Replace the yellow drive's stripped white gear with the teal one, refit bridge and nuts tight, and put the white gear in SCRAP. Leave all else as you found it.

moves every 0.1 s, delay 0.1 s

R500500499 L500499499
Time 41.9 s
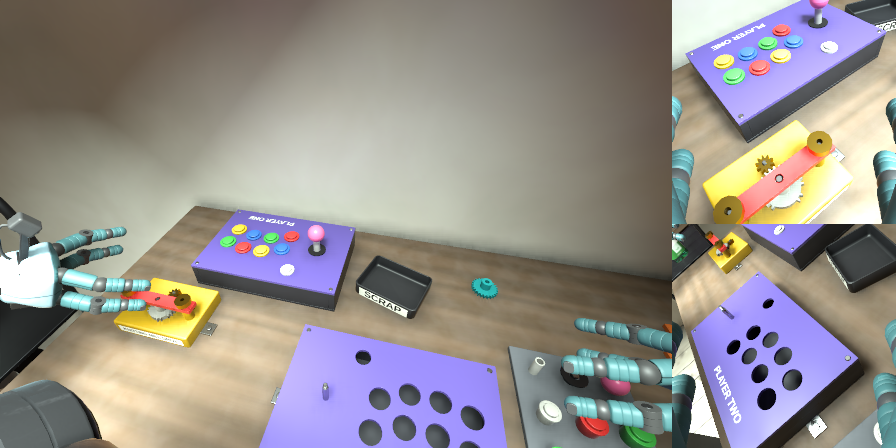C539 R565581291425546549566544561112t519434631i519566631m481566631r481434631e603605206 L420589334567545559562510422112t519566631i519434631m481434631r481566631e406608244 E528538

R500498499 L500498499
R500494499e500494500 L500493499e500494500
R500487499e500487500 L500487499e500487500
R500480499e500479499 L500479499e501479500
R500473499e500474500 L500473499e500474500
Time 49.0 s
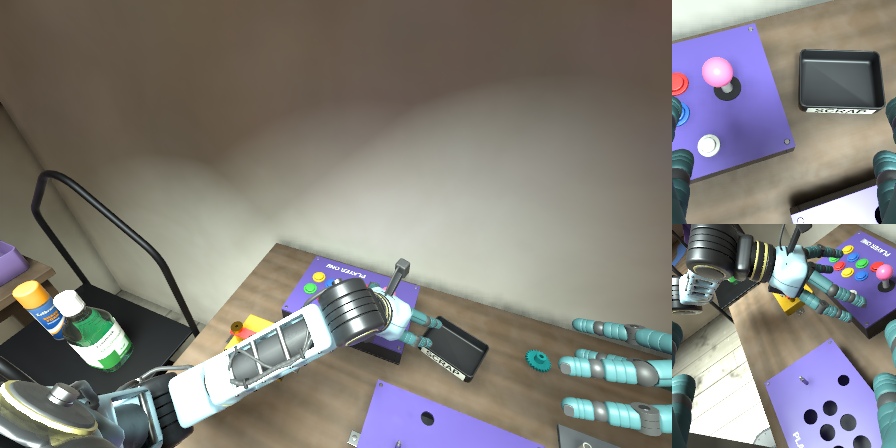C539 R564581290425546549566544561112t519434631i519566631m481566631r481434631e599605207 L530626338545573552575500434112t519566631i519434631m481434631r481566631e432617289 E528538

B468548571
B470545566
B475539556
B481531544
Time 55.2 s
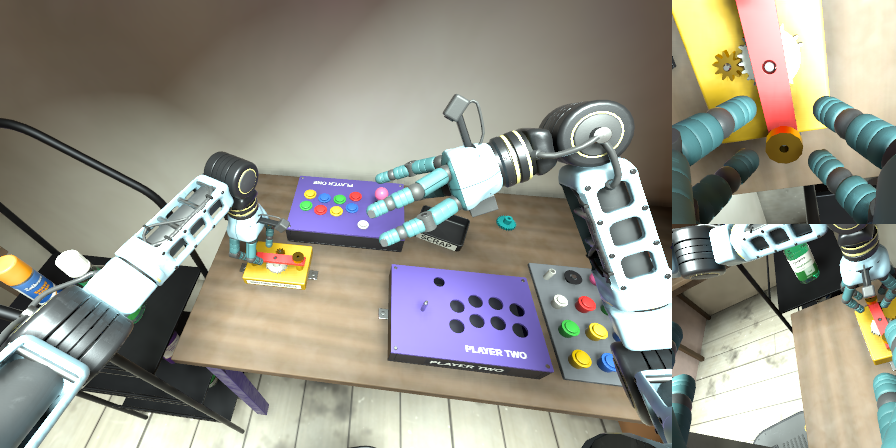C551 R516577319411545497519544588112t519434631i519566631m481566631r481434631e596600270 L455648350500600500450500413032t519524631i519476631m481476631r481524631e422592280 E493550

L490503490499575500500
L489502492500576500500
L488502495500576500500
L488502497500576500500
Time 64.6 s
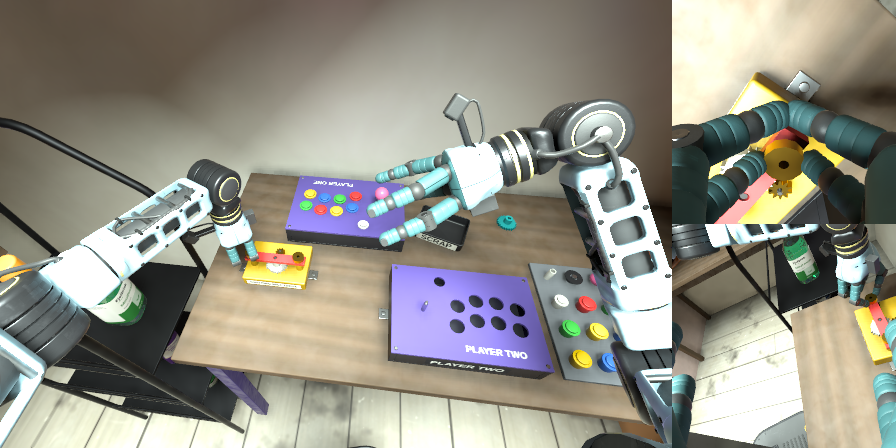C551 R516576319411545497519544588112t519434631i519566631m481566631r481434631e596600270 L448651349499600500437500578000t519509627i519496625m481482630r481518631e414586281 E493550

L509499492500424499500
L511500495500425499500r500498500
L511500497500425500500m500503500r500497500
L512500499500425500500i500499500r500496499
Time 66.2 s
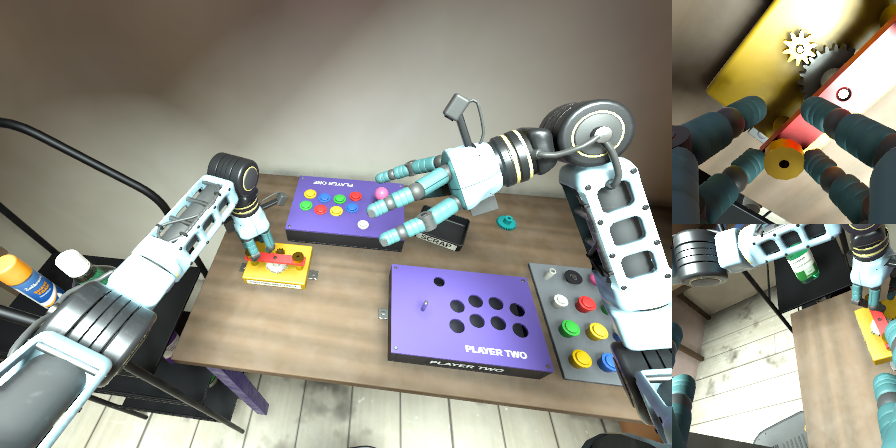C551 R516576319411545497519544588112t519434631i519566631m481566631r481434631e596600270 L454651356500600499571499430019t519517631i519482631m481481631r481519632e431592282 E493550

L489499503501425501500m500508497r500491497e505499501
L488499501500425501500m500509497e503500500
L488499499500425501500r500491497e502502499
L488499496500424501500e502505497
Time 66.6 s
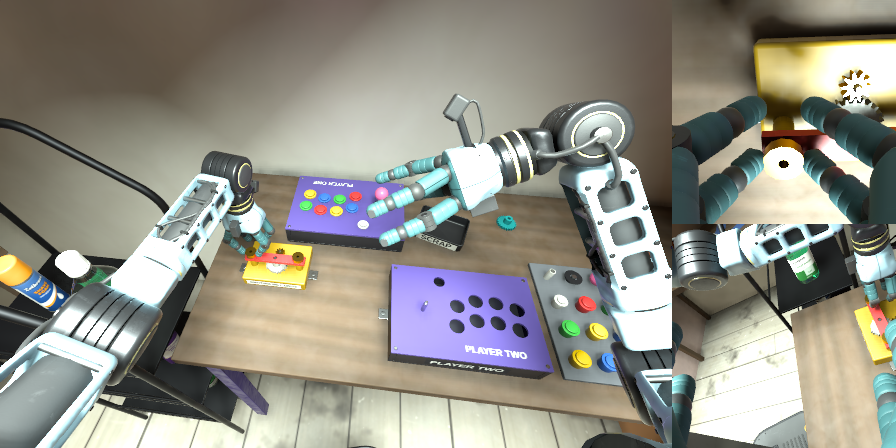C551 R516576319411545497519544588112t519434631i519566631m481566631r481434631e596600270 L451651357500600500600500503019t519517631i519482631m481481631r481519631e432592282 E493550

L489499494500424500500m500510497r500490497
L490499492500424500500
L491499491500428500500t500507501i500494500m500504498r500497498
L494499492500446501500i500493500m500502498r500498498
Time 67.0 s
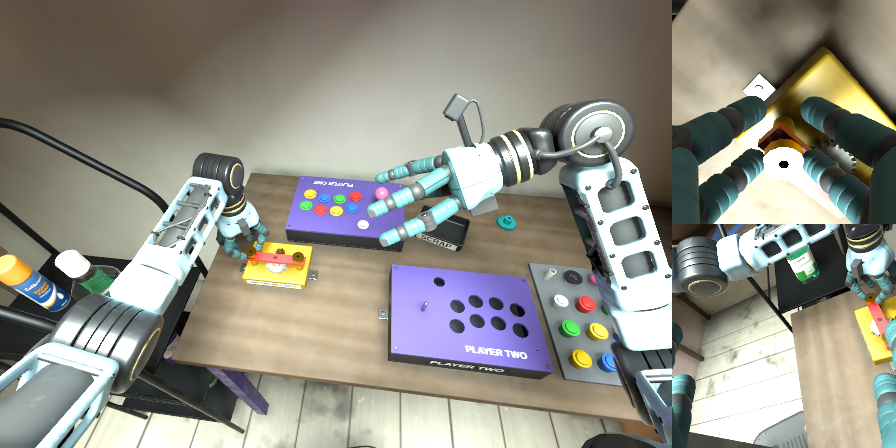C551 R516576319411545497519544588112t519434631i519566631m481566631r481434631e596600270 L448651355501600500567500575021t519518631i519481631m481481631r481519631e433596279 E493550

L496499494500467501500t500506500m500501498r500499498
Lm500501498r500499498
Li500499500m500500499r500499499
Lm500500499r500500499
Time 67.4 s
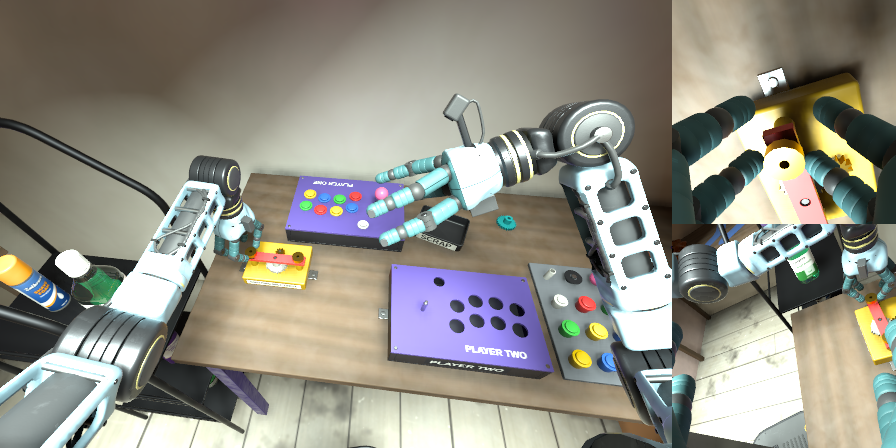C551 R516576319411545497519544588112t519434631i519566631m481566631r481434631e596600270 L447651354500600500543500590033t519524631i519476631m481480630r481521630e433597278 E493550

Lm500499500
Lm500499500r500501500
Lm500497501
Lr500501501
L500499499500501500500m500497501r500502501
L500499499500506500500
L502499502500525500500
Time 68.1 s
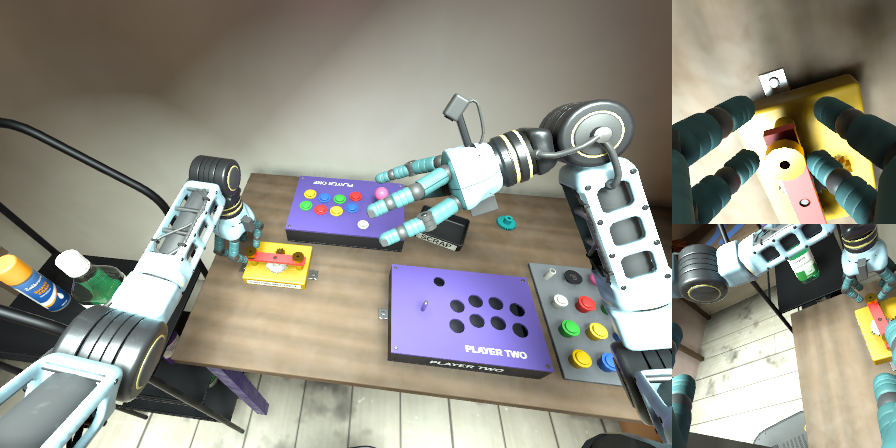C551 R516576319411545497519544588112t519434631i519566631m481566631r481434631e596600270 L447651354500600500544500590033t519524631i519476631m481476631r481523631e434597279 E493550

L504500505500546500500
L507499506500562499500
L509499506500571499500
L510499504500574499500
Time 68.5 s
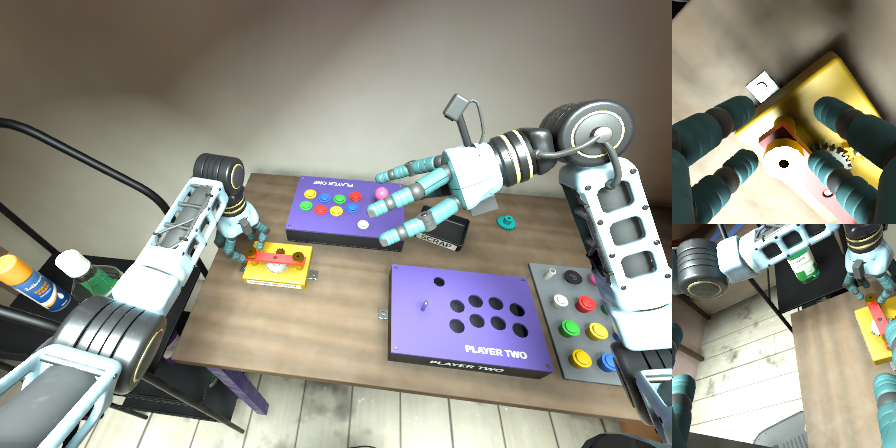C551 R516576319411545497519544588112t519434631i519566631m481566631r481434631e596600270 L449651356500600500585500553033t519524631i519476631m481476631r481524631e433594281 E493550

L510499501500575500500
L511499499500575500500e495491504
L511499497500575499500
L510499495500576499500
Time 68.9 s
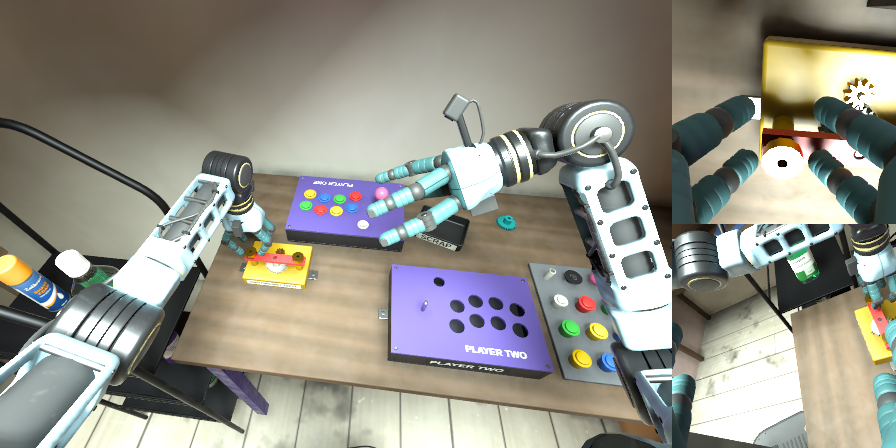C551 R516576319411545497519544588112t519434631i519566631m481566631r481434631e596600270 L452651357499600500597501475033t519524631i519476631m481476631r481524631e432592283 E493550

L509500492500576499500
L507500490500576499500
L506500488500576499500
L504499488500575500500
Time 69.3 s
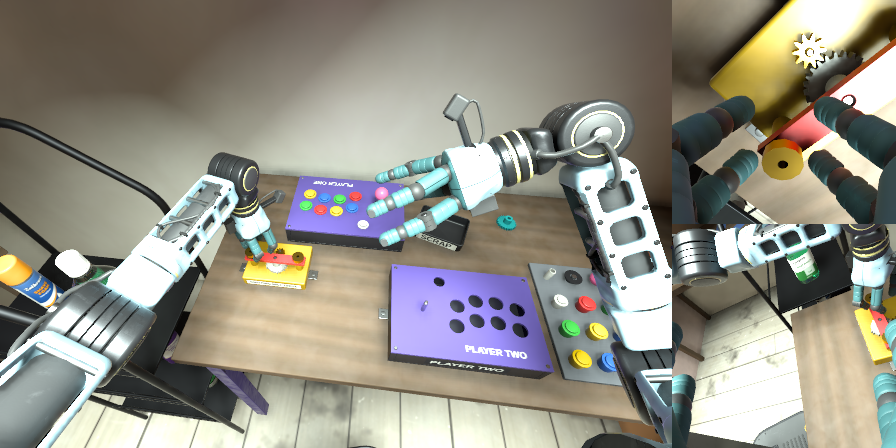C551 R516576319411545497519544588112t519434631i519566631m481566631r481434631e596600270 L455651354500600500548500412033t519524631i519476631m481476631r481524631e429592282 E493550

L502499487500575500500
L499499487500575500500
L497500487499576500500
L495500488499576500500e481494498
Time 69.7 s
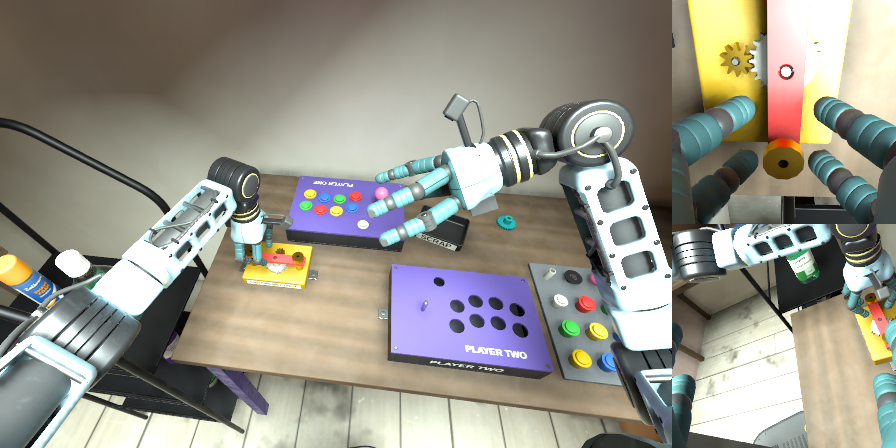C551 R516576319411545497519544588112t519434631i519566631m481566631r481434631e596600270 L455651351500600501469501405033t519524631i519476631m481476631r481524631e424593280 E493550

L492500489499576500500
L490500490499576500500
L489499492499576500500
L489499495499576500500
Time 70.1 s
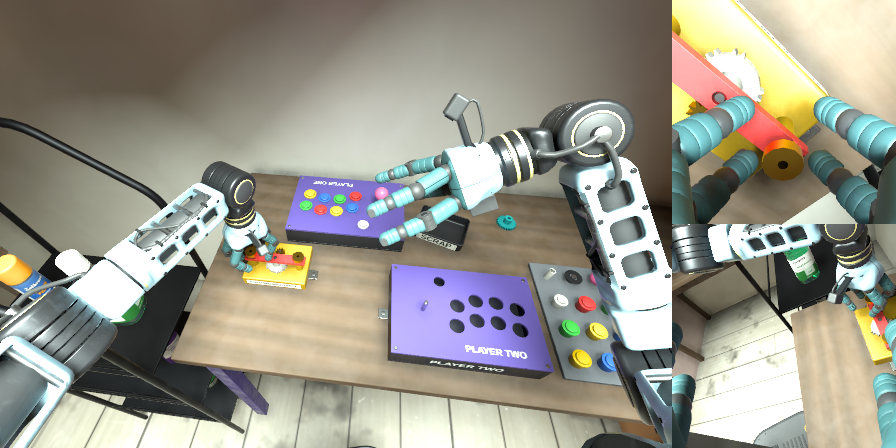C551 R516576319411545497519544588112t519434631i519566631m481566631r481434631e596600270 L453651348500600500409500458033t519524631i519476631m481476631r481524631e418591280 E493550

L488499497499575500500
L488499500500575500500
L488499502500576499500
L489499504500576500500
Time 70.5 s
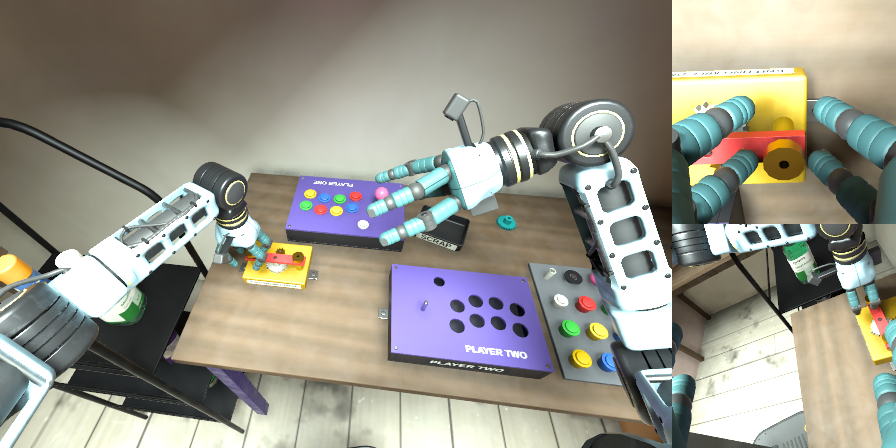C551 R516576319411545497519544588112t519434631i519566631m481566631r481434631e596600270 L449651348500600500407500537033t519524631i519476631m481476631r481524631e414588280 E493550

L490499506500576500500
L492499508500576500500
L494499510500576500500
L497500510500576500500
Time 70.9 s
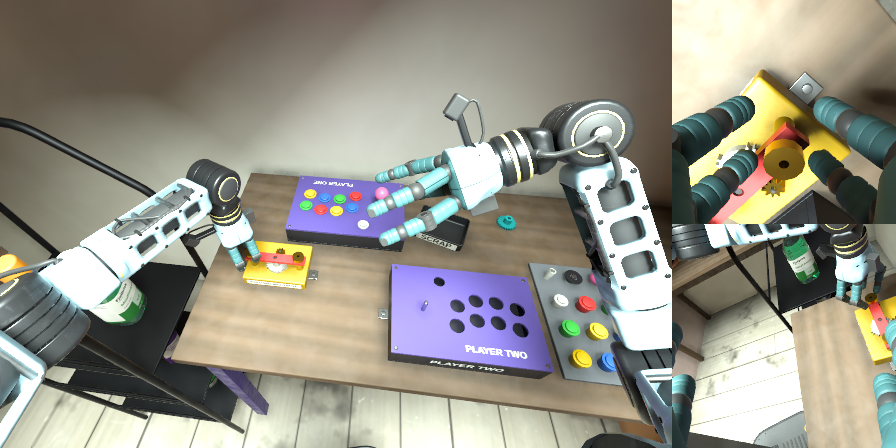C551 R516576319411545497519544588112t519434631i519566631m481566631r481434631e596600270 L447651350500600500463500593033t519524631i519476631m481476631r481524631e414585282 E493550

L499499511500572500500t500495500i500505500m500504500r500496500
L499499507500552500500
L499499503501525500500t500495500i500505500m500504500r500496500
L499499496501489500500t500496500i500504500m500504500r500496500e498499500
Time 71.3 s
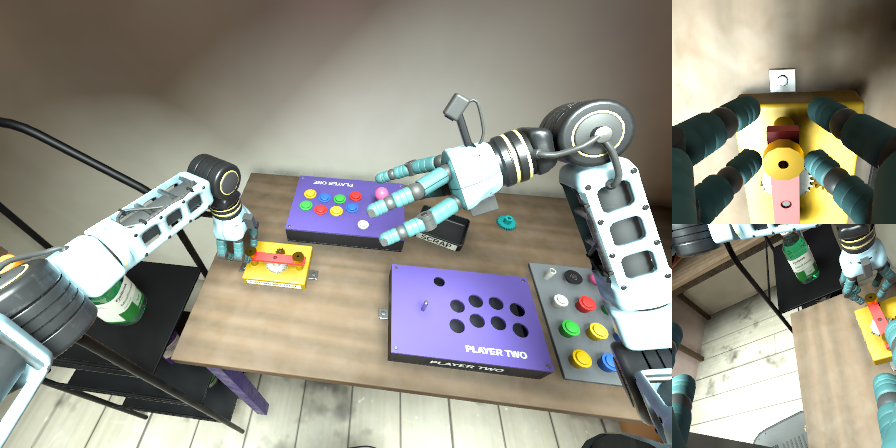C551 R516576319411545497519544588112t519434631i519566631m481566631r481434631e596600270 L446651353500600499524501597024t519520631i519480631m481479631r481520631e417582284 E493550

L499499492501459500500t500496499i500506498m500506499r500494499e494502496
L500499489500439500500t500488495i500519492m500519493r500481493
L502500487500429500500t500481491i500529485m500530485r500470485
L504499488500426500500t500486493i500522488m500527486r500472486
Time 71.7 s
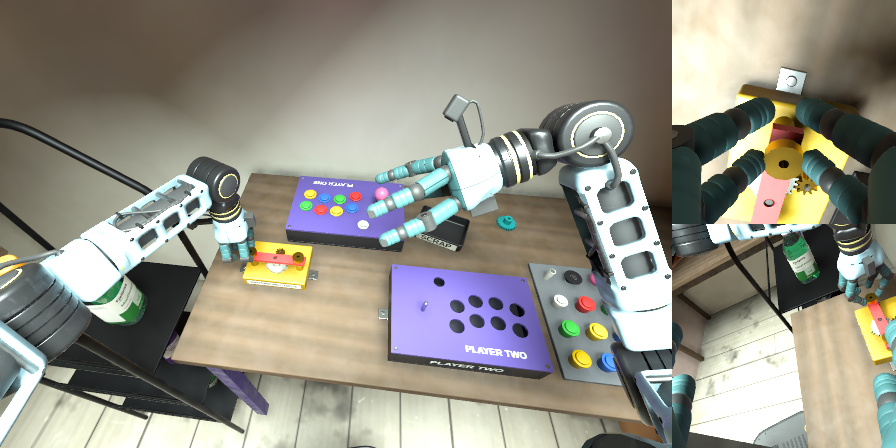C551 R516577319411545497519544588112t519434631i519566631m481566631r481434631e596600270 L447651351500600500473500596000t519508627i519496625m481482630r481517631e414584282 E493550

L507499489500425500500t500509505i500487506m500501501r500500501
L508499490500425500500t500510505i500485506m500500501
L510499492500424500500m500501501
L511500494500424500500i500493502r500498500
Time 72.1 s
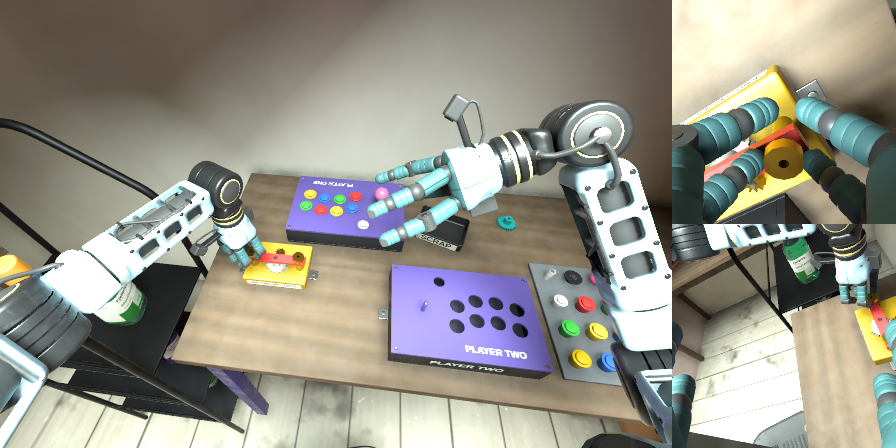C551 R516577319411545497519544588112t519434631i519566631m481566631r481434631e596600270 L449651348500600500412500547015t519516631i519485630m481480632r481520632e414588280 E493550

L512500497500424500500t500501500i500498501m500503500r500497499
L511500499500424500500r500496499e512507501
L511500502500424500500m500504499r500495499
L510500504500425500500
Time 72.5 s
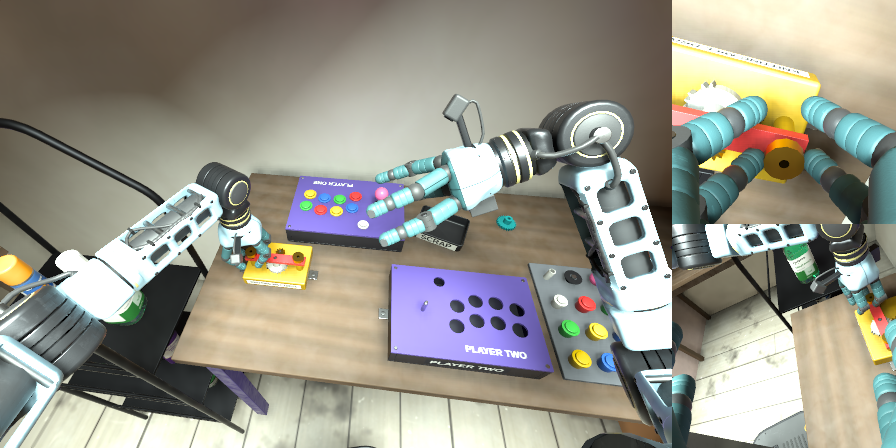C551 R516577319411545497519544588112t519434631i519566631m481566631r481434631e596600270 L453651348500600500405500468018t519517631i519483631m481481632r481520632e418590280 E493550

L509500506500425500500m500505499r500495499
L507500508501425500500m500505498r500495498
L506500509501424500500r500494498
L503499510501424500500m500506498
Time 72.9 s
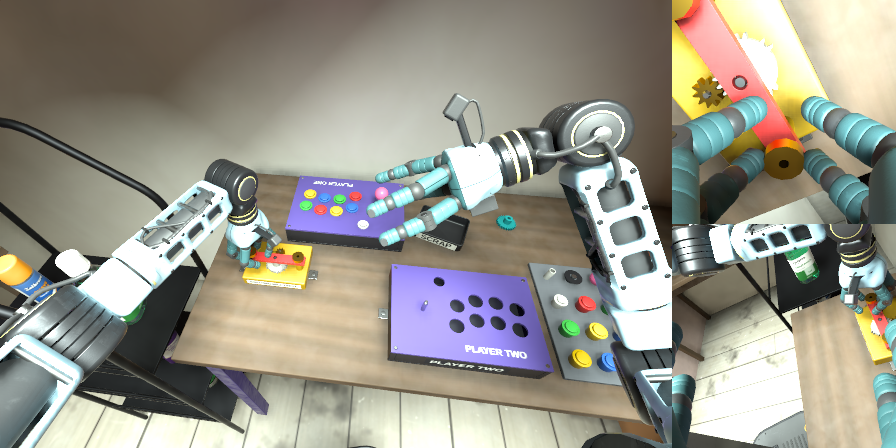C551 R516576319411545497519544588112t519434631i519566631m481566631r481434631e596600270 L455651351500600500458500409018t519517631i519483631m481481632r481519632e424592281 E493550

L501499510501424500500r500493498
L498499510501424500500
L496499510501425500500m500507498
L494499509500425500500r500492498e513495505
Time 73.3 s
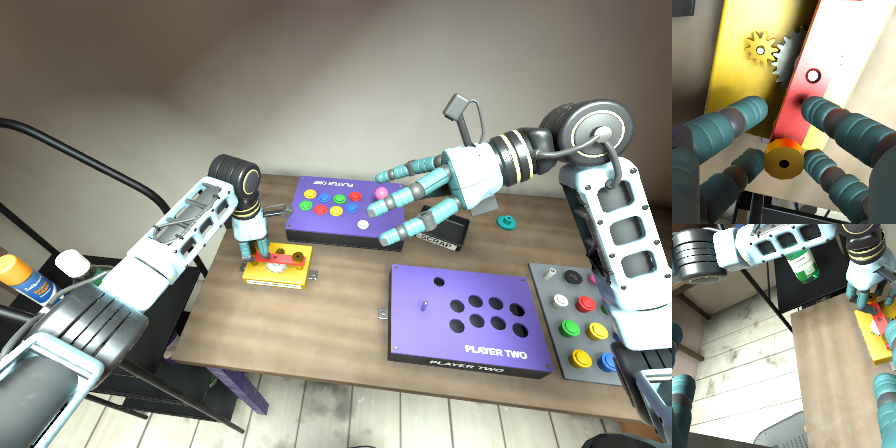C551 R516576319411545497519544588112t519434631i519566631m481566631r481434631e596600270 L455651354500600500538500407018t519517631i519483631m481481632r481519632e429592282 E493550

L492500507500425500500e510496505
L490500506501425500500e508497503
L489499504501424500500m500508497r500491497e506500501
L488499501501424500500
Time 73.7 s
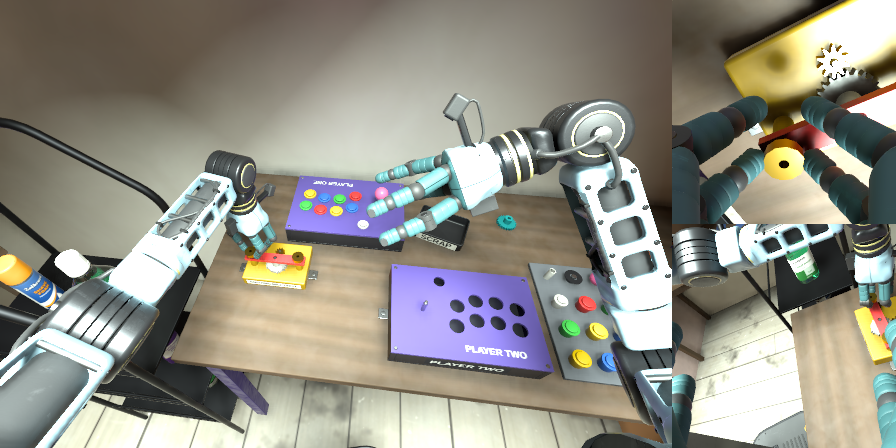C551 R516576319411545497519544588112t519434631i519566631m481566631r481434631e596600270 L453651357500600500593500463018t519517631i519483631m481481632r481519632e432591283 E493550

L488499499500424500500
L488499496500425501500m500509497r500491497
L489499494500425501500
L490499492500425501500r500490497
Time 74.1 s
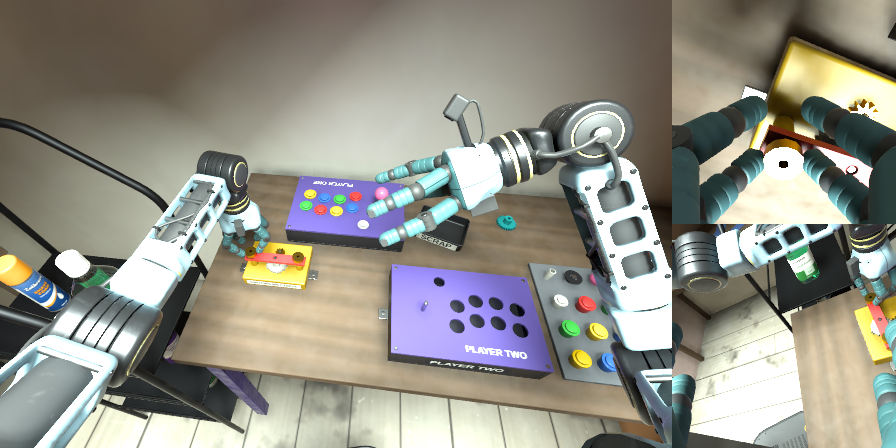C551 R516577319411545497519544588112t519434631i519566631m481566631r481434631e596600270 L449651356500600500591500542018t519517631i519483631m481481631r481519631e433594281 E493550

L491499491500428500500t500506500i500494500m500504498r500496497
L494500492500446500500t500507500i500493500m500502498r500498498
L496499494500467500500m500501498r500499498
L498499496500484501500m500500498r500500498
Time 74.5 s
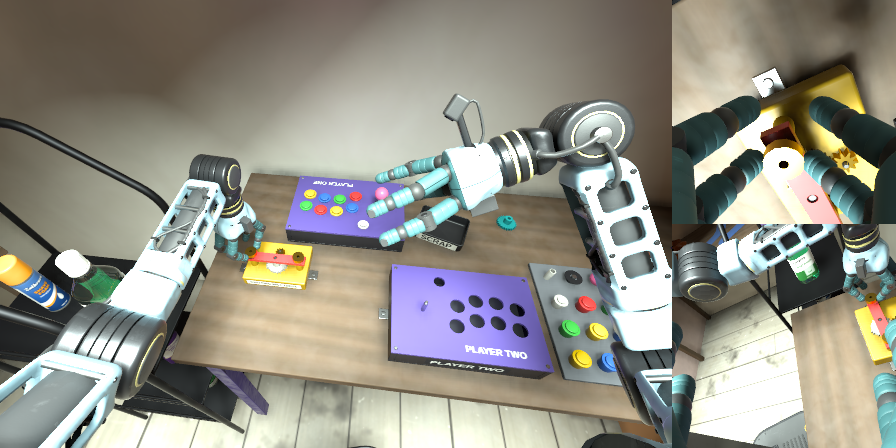C551 R516576319411545497519544588112t519434631i519566631m481566631r481434631e596600270 L447651354500600500548500588030t519523631i519477631m481480630r481520630e434597278 E493550

Lm500500499
Lm500499499r500500499
Lm500499500r500501500
Lm500498501
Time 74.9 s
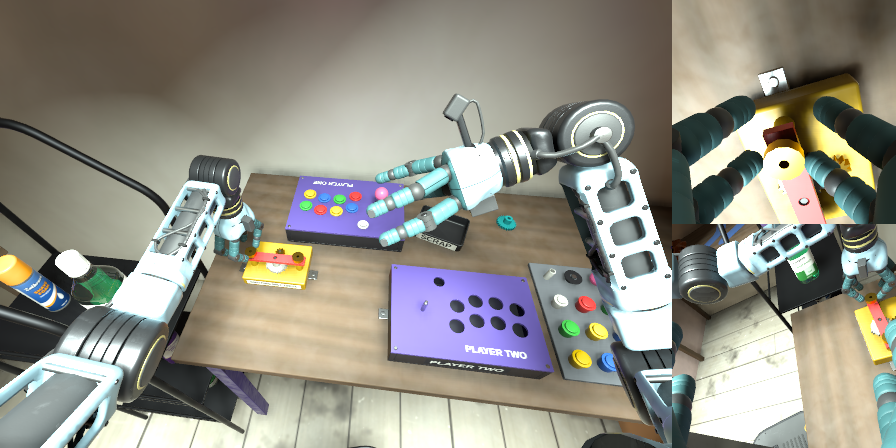C551 R516576319411545497519544588112t519434631i519566631m481566631r481434631e596600270 L447651354499600500542500591032t519524631i519476631m481477630r481522630e434597278 E493550

Lm500497502r500502501
Lr500502501
L500499499500501500500r500502501
L500499500500506500500e497496503
L502499502500525499500
L504500505500546499500
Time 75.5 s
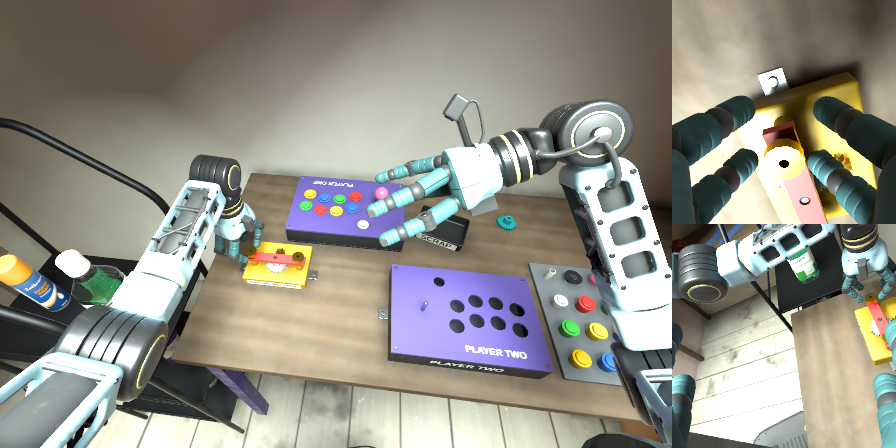C551 R516576319411545497519544588112t519434631i519566631m481566631r481434631e596600270 L447651355500600500549500587032t519524631i519476631m481476631r481523631e433597279 E493550

L506500506500563500500
L508499506500571500500
L510499504500574500500
L511499502500575499500
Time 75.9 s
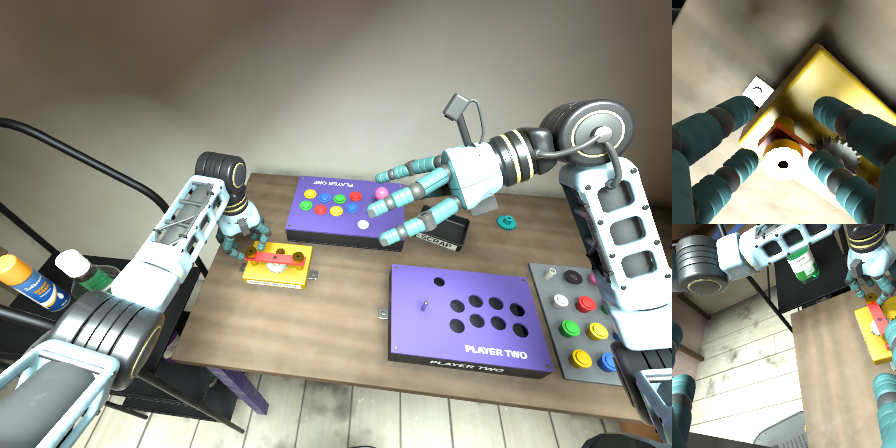C551 R516576319411545497519544588112t519434631i519566631m481566631r481434631e596600270 L449651357499600500594501535032t519524631i519476631m481476631r481524631e433593282 E493550

L511499499500575499500
L511499497500575499500e495494503
L510499494500576499500e493496502
L509499492500576500500e491497500
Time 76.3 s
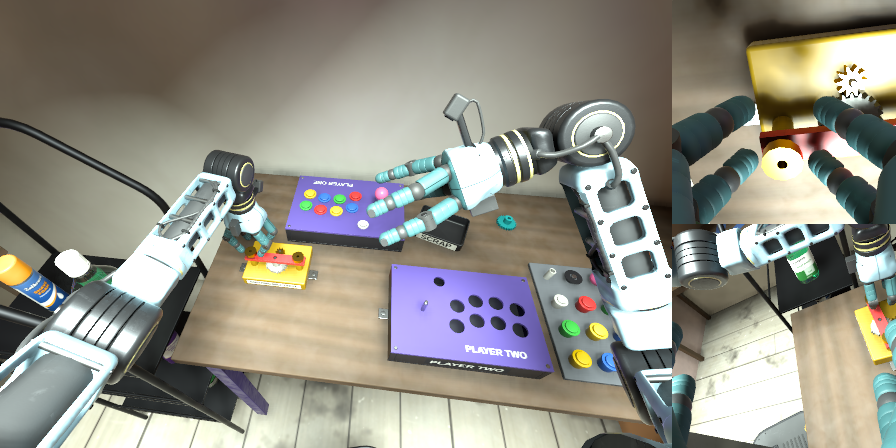C551 R516576319411545497519544588112t519434631i519566631m481566631r481434631e596600270 L453650356500600500590500456032t519524631i519476631m481476631r481524631e432591283 E493550

L507499490500576500500
L506499489500575499500
L504500487499575499500
L502500487499575499500
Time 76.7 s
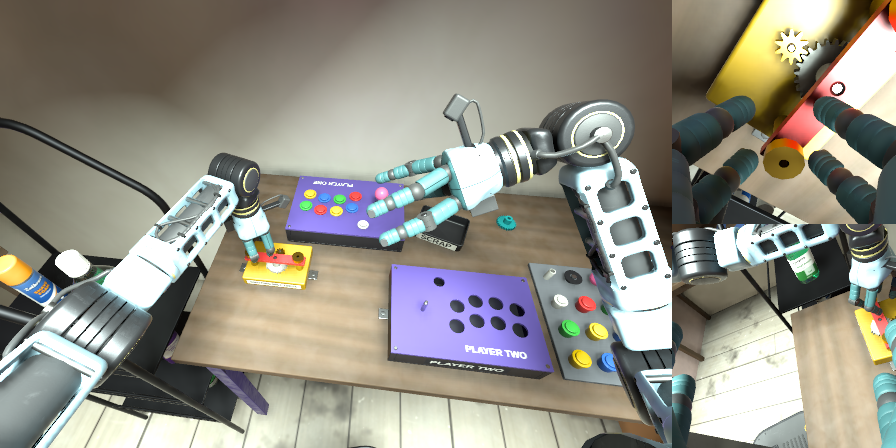C551 R516577319411545497519544588112t519434631i519566631m481566631r481434631e596600270 L455651354500600500529500404032t519524631i519476631m481476631r481524631e428592282 E493550

L499500486499576500500
L497500487500576500500
L495500488500576500500
L492499489500576500500
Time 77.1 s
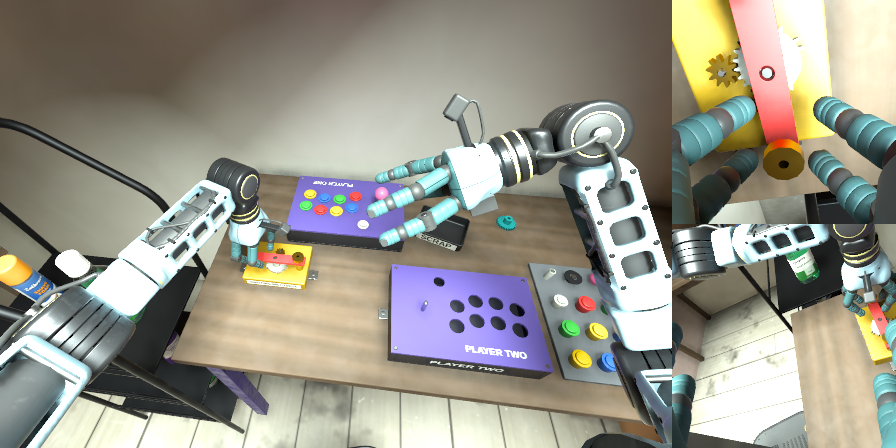C551 R516577319411545497519544588112t519434631i519566631m481566631r481434631e596600270 L455651350500600501450500413032t519524631i519476631m481476631r481524631e423592280 E493550

L490499491499575500500e481491499
L489499492499575500500
L489499495499575500500
L488500497499576500500
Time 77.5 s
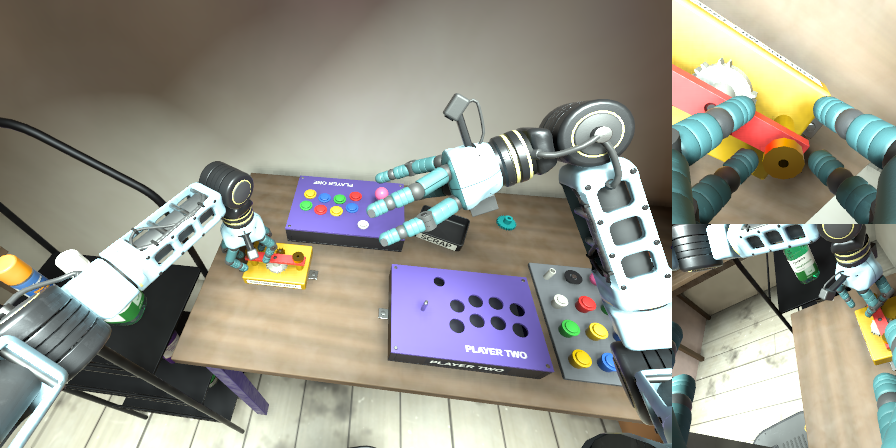C551 R516576319411545497519544588112t519434631i519566631m481566631r481434631e596600270 L452651348500600500403500476032t519524631i519476631m481476631r481524631e417590280 E493550

L488499500500576500500
L488499502500576500500
L489499504500576500500
L490499506500576500500
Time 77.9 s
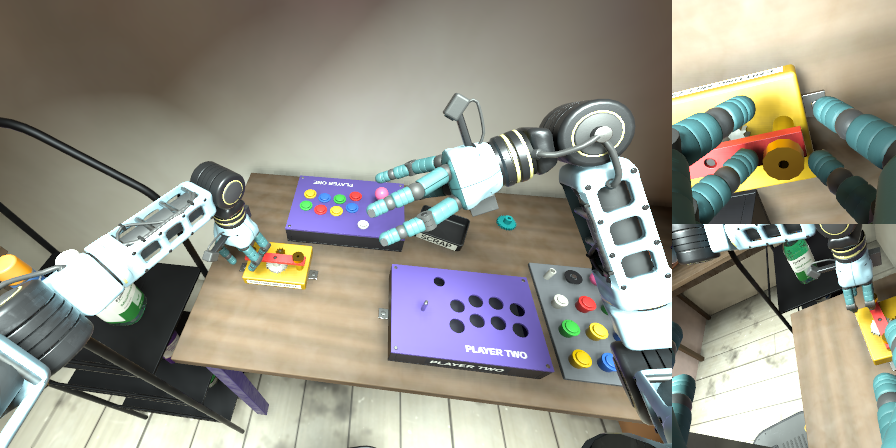C551 R516576319411545497519544588112t519434631i519566631m481566631r481434631e596600270 L449650349500600500416500555032t519524631i519476631m481476631r481524631e414587280 E493550

L492500508500576500500
L494499509500576500500
L497499510500576500500
L499499510500572500500t500495500i500505500m500506500r500496501
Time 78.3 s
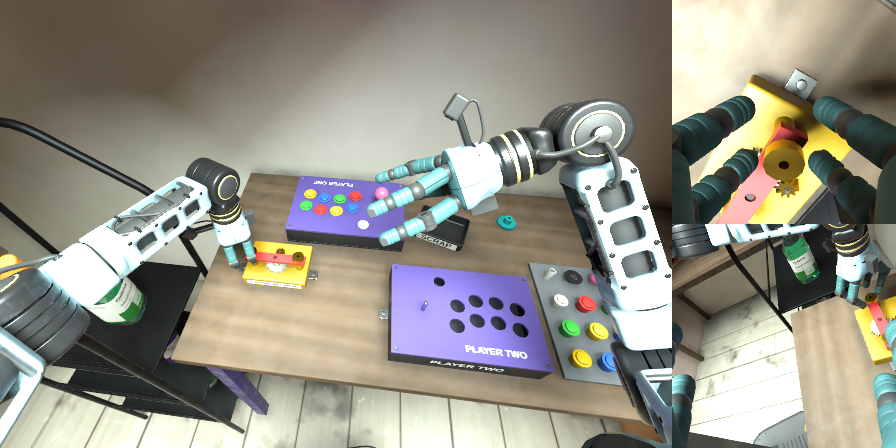C551 R516576319411546497519544588112t519434631i519566631m481566631r481434631e596600270 L447651351500600500483500598032t519524631i519476631m481476631r481524631e415583283 E493550

L499499507500552500500
L499499503501525500500t500495500i500505500m500506500r500496500
L500499497501489500500t500496499i500506498m500506498r500494498
L499499492501459500500t500488495i500518493m500519492r500481492e494503496
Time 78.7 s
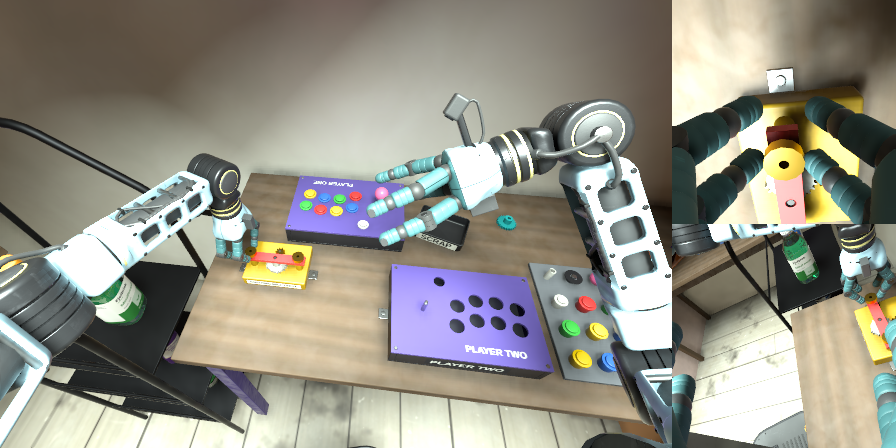C551 R516576319411545497519544588112t519434631i519566631m481566631r481434631e596600270 L446650353500600500521500598021t519518631i519482631m481480632r481520631e416582284 E493550

L500499489500439500500t500481492i500528486m500530485r500470486e494505495
L502499488500429500500t500485493i500523488e494506494
L504499488500426500500t500509504i500488506m500500501r500499501
L506499489500425500500i500486506
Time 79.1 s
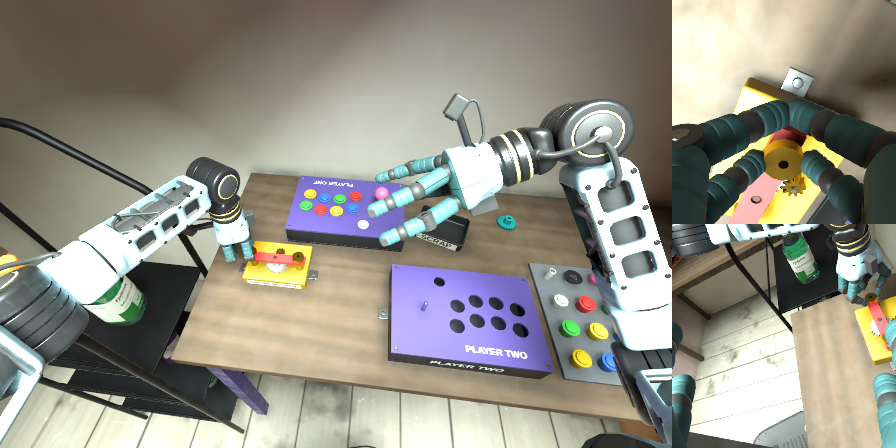C551 R516576319411545497519544588112t519434631i519566631m481566631r481434631e596600270 L447650350500600500454500589000t519509627i519496626m481482631r481518631e414584282 E493550

L508499490500424500500
L510500492500424500500m500502500
L511500494500424500500r500497500
L512500497500424500500m500504499r500496499
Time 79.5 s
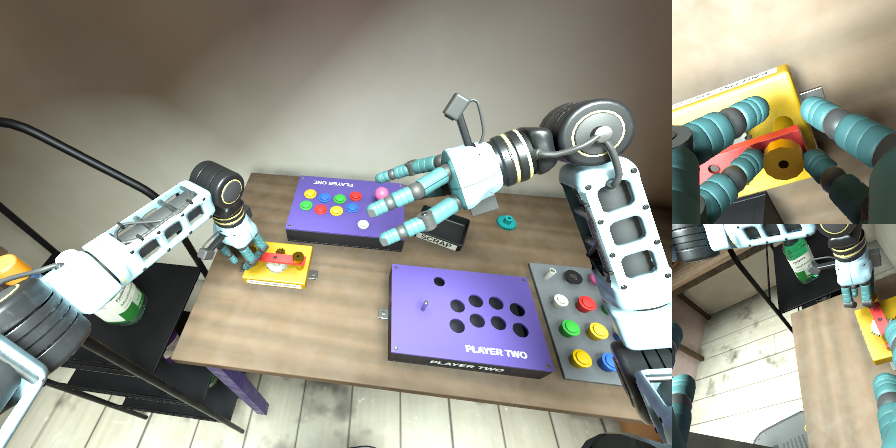C551 R516576319411545497519544588112t519434631i519566631m481566631r481434631e596600270 L450650348500600500404499528018t519517631i519483631m481480632r481520632e414588280 E493550

L512499499500424499500
L511500502500424499500
L510499504500425500500m500505498r500495498
L509500506500425500500
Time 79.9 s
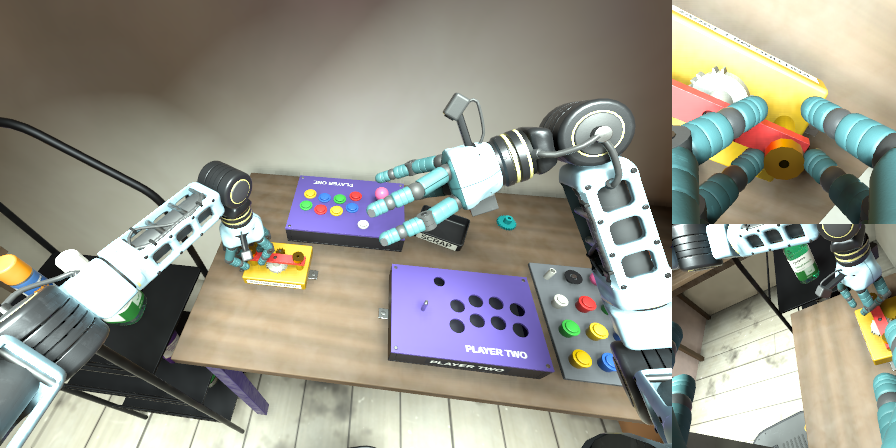C551 R516576319411546497519544588112t519434631i519566631m481566631r481434631e596600270 L453650348500600500414500449018t519517631i519483631m481481632r481519632e419591280 E493550

L507499508500425500500m500506498r500494498e519502505
L506499509500424500500e519500505
L503499510501424500500e518499506
L501499510501424500500m500506498r500493498
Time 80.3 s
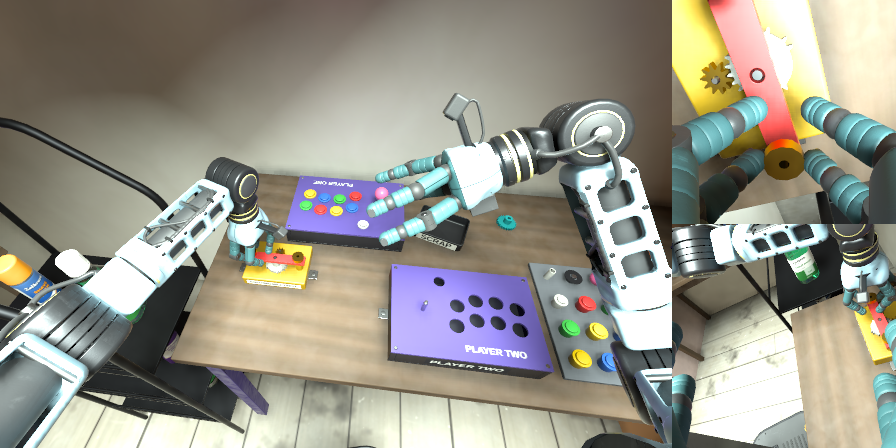C551 R516576319411545497519544588112t519434631i519566631m481566631r481434631e596600270 L455650351500600499478499402018t519517631i519483631m481481631r481519632e425591281 E493550

L498499510501425501500
L496499510500425500500m500507498r500492498
L494499509500425500500
L492499508501424500500
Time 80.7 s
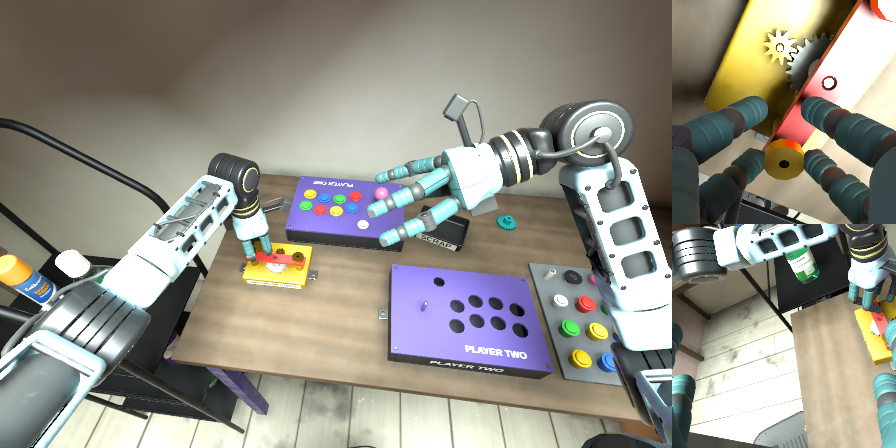C551 R516577319411545497519544588112t519434631i519566631m481566631r481434631e596600270 L455650355500600499555499417018t519517631i519483631m481481631r481519632e430591282 E493550

L491499506501424501500m500508497r500491497
L489499504500424501500
L488499501500425501500
L488499499500425500500r500490497e501503498
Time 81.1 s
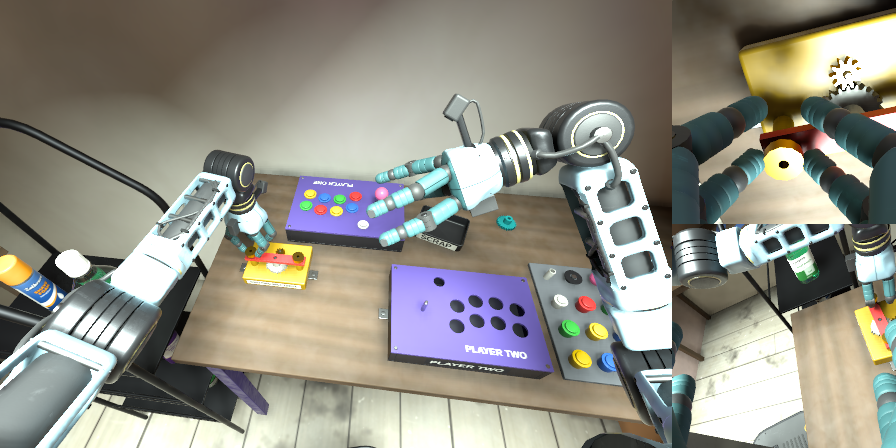C551 R516577319411545497519544588112t519434631i519566631m481566631r481434631e596600270 L452650357500600499599500484018t519517631i519483631m481481631r481519631e433592283 E493550

L488499496501425501500e499506496
L488499494500424501500m500509497e499508494
L489499492500424500500r500490497e501510493
L491499491500428500500t500507500i500493500m500503498r500497497e502511492
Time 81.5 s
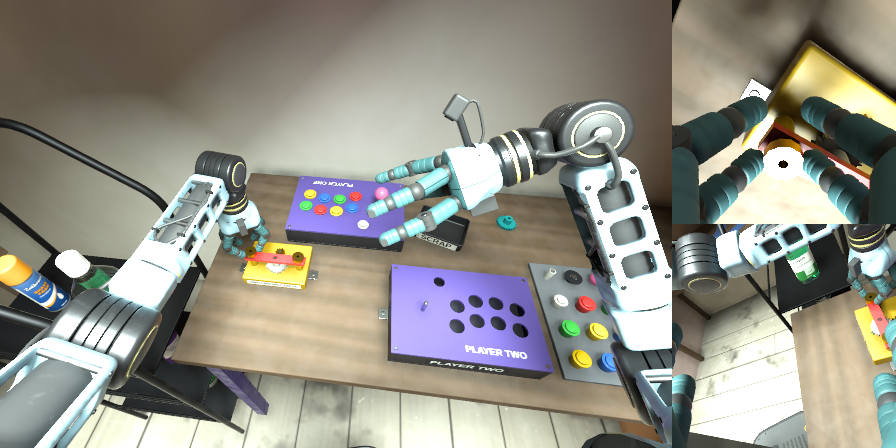C551 R516576319411545497519544588112t519434631i519566631m481566631r481434631e596600270 L448650356500600500580500560018t519517631i519483631m481481631r481518631e432594281 E493550

L494499492500446500500m500502498r500498497
L496499494500467501500m500501498r500499498
Lm500501499r500499499
L499499498m500500499r500500499
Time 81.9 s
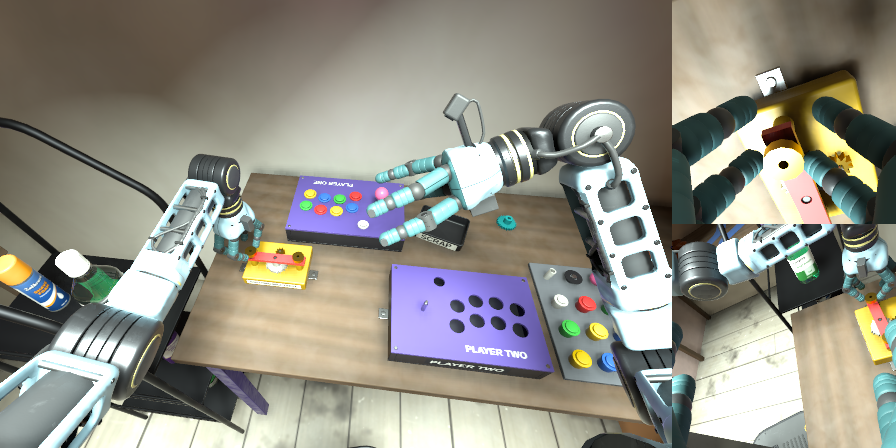C551 R516576319411545497519544588112t519434631i519566631m481566631r481434631e596600270 L447650354500600500544500590032t519524631i519476631m481480630r481520630e433597279 E493550

L500499499500498500500m500499500r500500499
Lm500499500r500501500
Lm500499500
Lm500498500r500503501
Lm500498501r500503501
L499500498500501500500m500498501
